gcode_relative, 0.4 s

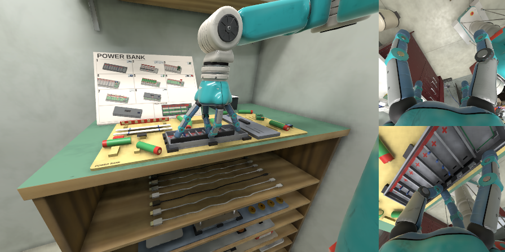R 346 -305 38, 2 2 -100, -91 40 -1, 0, tips 0 -6 124, 83 0 118, 0 7 124, -83 0 118. L 387 290 431, 0 0 -100, 0 -100 0, 126, tips 0 73 123, 73 0 123, 0 -73 123, -73 0 123. Base. Head -41 21. Camera 148 -61 172, 70 -62 -35, -66 -75 0

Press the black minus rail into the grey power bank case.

T1 G91 G1 X-0.4 Y0.5 Z-3.4
T1 M100 (thumb) 0.0 -2.9 1.3
T1 M100 (middle) 0.0 5.4 2.6
